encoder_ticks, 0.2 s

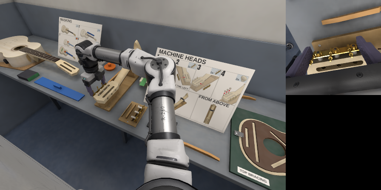R joints -17 102 -98 72 -76 86 -2, 613 495 928, -1 0 -100, 100 0 -1, 88. Torso joints 622. Camera 243 36 1416, 63 31 -71, 45 -90 0
1854,3204,928,2871,1183,3025,2025,88,622

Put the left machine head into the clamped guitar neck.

1873,3208,931,2896,1184,3023,2031,78,622
